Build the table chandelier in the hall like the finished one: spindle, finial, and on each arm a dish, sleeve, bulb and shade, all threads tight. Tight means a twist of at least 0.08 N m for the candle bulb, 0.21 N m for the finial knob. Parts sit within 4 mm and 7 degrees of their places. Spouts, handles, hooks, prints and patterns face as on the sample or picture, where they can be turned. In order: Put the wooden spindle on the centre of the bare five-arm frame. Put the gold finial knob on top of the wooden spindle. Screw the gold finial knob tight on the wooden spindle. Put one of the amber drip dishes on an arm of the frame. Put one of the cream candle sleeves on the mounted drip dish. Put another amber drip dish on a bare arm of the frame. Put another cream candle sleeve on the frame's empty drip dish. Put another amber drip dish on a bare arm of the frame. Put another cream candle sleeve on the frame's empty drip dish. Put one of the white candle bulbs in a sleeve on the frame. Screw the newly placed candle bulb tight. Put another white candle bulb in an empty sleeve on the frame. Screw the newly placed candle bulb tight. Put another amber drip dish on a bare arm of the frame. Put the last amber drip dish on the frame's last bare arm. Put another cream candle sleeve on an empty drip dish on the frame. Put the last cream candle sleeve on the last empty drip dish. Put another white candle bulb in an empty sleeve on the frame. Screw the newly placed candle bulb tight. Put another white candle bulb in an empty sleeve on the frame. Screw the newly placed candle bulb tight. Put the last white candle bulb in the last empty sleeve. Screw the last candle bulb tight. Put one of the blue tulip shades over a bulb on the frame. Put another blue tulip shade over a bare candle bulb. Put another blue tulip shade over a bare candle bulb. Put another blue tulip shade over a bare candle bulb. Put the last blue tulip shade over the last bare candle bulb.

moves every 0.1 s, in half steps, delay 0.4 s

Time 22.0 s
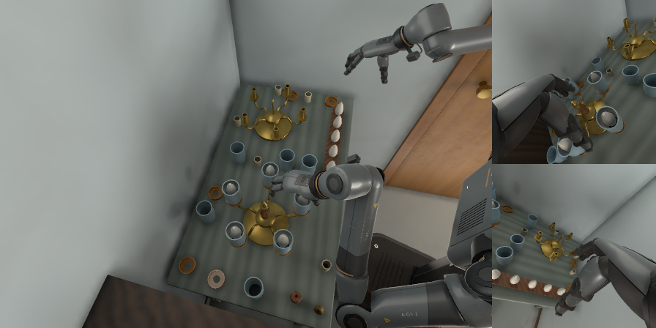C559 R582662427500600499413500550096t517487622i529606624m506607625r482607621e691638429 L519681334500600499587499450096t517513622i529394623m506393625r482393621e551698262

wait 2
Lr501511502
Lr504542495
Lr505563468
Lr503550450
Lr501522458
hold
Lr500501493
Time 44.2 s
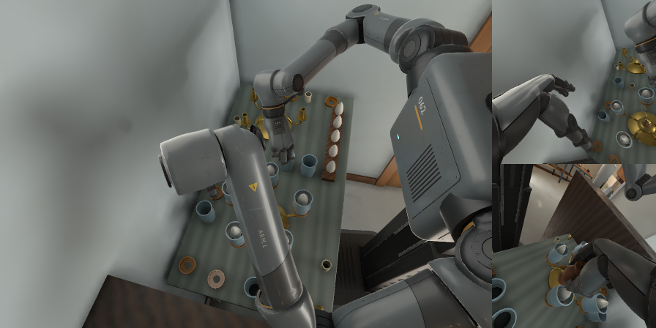C559 R512681374500600500523500403022t516528623i525567625m506564623r487542557e577625447 L463622321500600500556500417096t517513622i529394623m506393625r487460567e515630244

R494512629502476499500
R494512629502476499500
R494512631502476499500
R493514627502476499500t504517495m500494498r500501500
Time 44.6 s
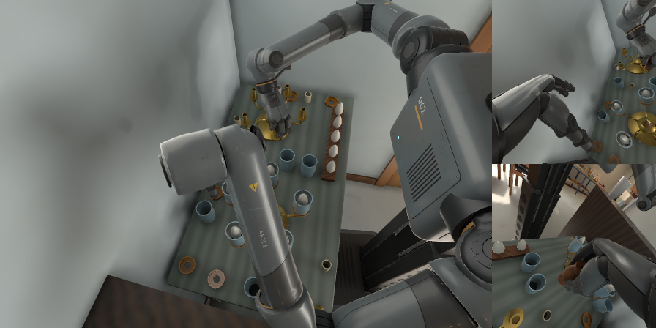C559 R511684406500600499543499410022t516528623i525567625m506564623r487542557e580621449 L463622321500600500556500417096t517513622i529394623m506393625r487460567e515630244

R495514624502476499500
R497520605502480499500e465500494
R498530573502486499500e469494494
R500532542502492499500e477500494
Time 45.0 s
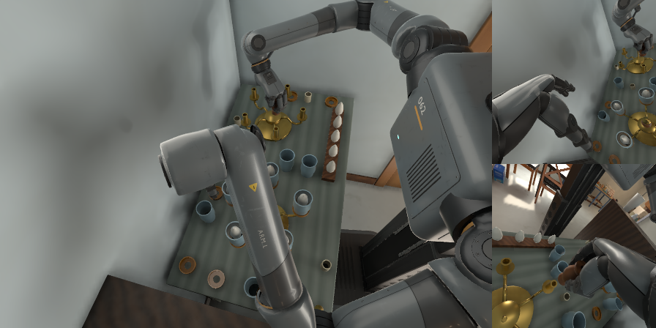C559 R509687433500600499559500419022t516528623i525567625m506564623r486542557e577621448 L463622321500600500556500417096t517513622i529394623m506393625r487460567e515630244

R499528519
R500518506t502514496i499489497m500496498
R501510502t501511497i499491498m500497499
R502506501
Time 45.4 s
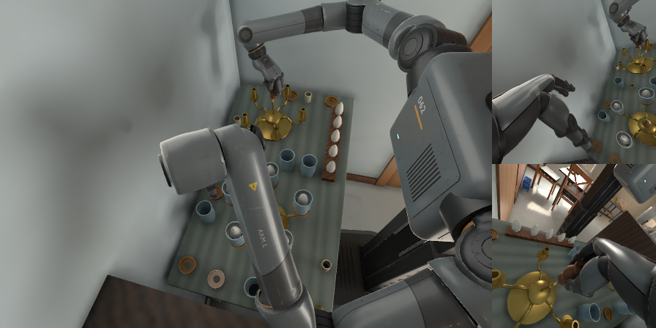C559 R508692450500600499567499426022t517528623i525567625m506564624r486543557e570622446 L463622321500600500556500417096t517513622i529394623m506393625r487460567e515630244

hold
R500500500
hold
hold
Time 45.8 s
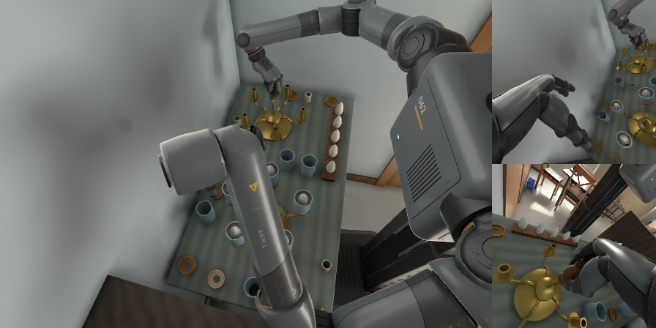C559 R508695451500600500568500426022t517527623i525567625m506564624r486543557e569623446 L463622321500600500556500417096t517513622i529394623m506393625r487460567e515630244

R499504498
R497510497502500499500
R498512499
R500510500
R500510500
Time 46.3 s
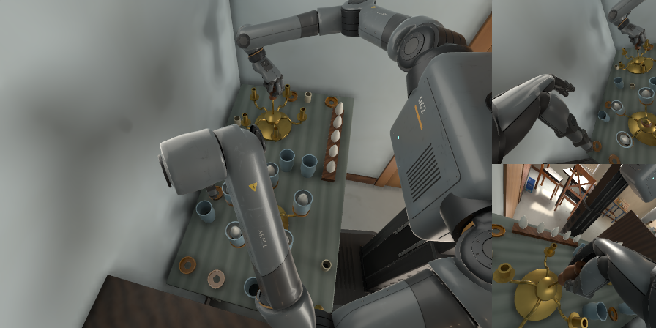C559 R508696451500600500567500426022t517527623i525567625m506564624r486543557e569623446 L463622321500600500556500417096t517513622i529394623m506393625r487460567e515630244

R502512499
R499510498
R500508500
hold
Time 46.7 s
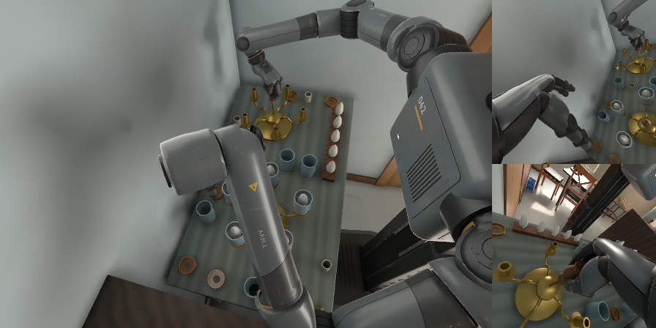C559 R508698451501600501567500426022t517527623i525567625m506564624r486543557e568625445 L463622321500600500556500417096t517513622i529394623m506393625r487460567e515630244

hold
hold
R502522499
R500548500
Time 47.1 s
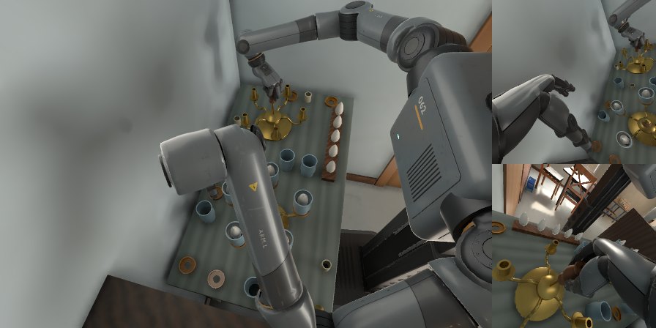C559 R508700451500600500567500426022t517527623i525567625m506564624r486543557e568625445 L463622321500600500556500417096t517513622i529394623m506393625r487460567e515630244

R499562498
R498564501t502513497i499490497m500496499
R500556500t502515496
R502546499t502516496i499489497m500494498
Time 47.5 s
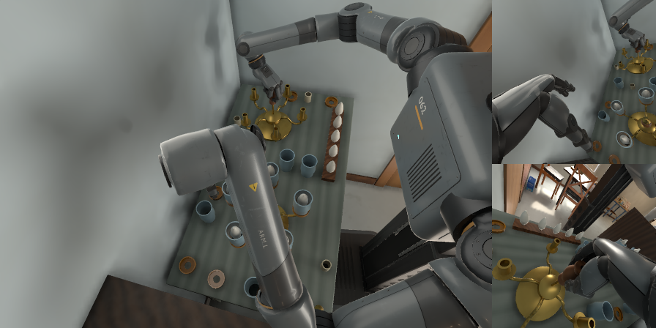C559 R508705451501600500567500426022t517527623i525567625m506564624r486543557e567628443 L463621321500600500556500417096t517513622i529394623m506393625r487460567e515630244

R500530500t502517496i499488497
R500516500t502512498i499491498m500497499
R500506500
Rt502512497
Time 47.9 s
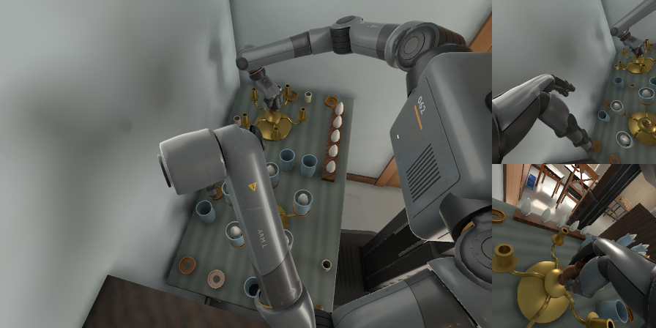C559 R508719451501600500567500426022t516527623i525567625m506564624r486543557e563634439 L463622321500600500556500417096t517513622i529394623m506393625r487460567e515630244

hold
hold
R500498500t501506499i500495499m500498500
R500496500t500500501i500499500m500499500
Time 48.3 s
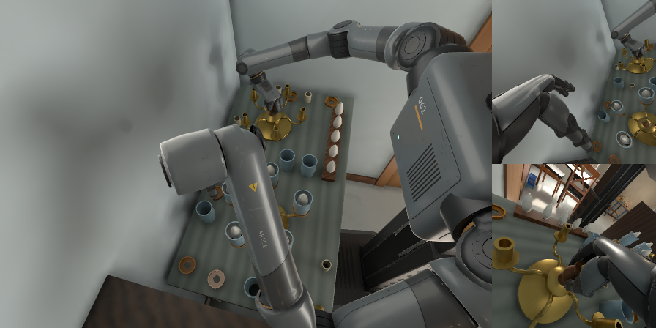C559 R508720451500600501567500426022t516527624i525567625m506564624r486543557e562635438 L463622321500600500556500417096t517513622i529394623m506393625r487460567e515630244

R502490499t500499500i500501500m500501500
R502480499t500499500i500502500m500502500
R500460500t500498500i500502500m500503500
R501440498t500498500i500503500m500503500
R503426489t500493500i501507500m500509500r500498504e527460528
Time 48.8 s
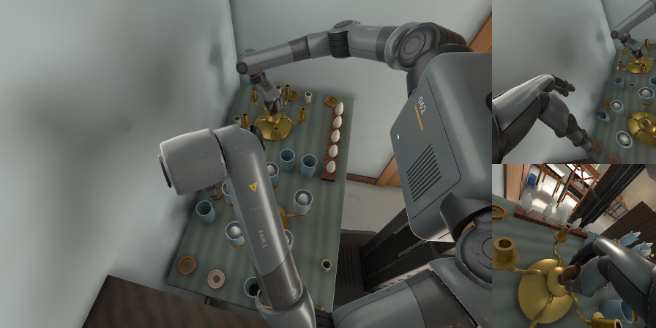C559 R508719451500600501567500426025t516525624i525568625m506565624r486543557e562635438 L463622321500600500556500417096t517513622i529394623m506393625r487460567e515630244

R503424474500502500500t501490499i501510499m500512500r500498506
R509440443500504500500r500498507
R514464411498508499500i500504500r500499505
R516478389498510499500i500501500r500499504
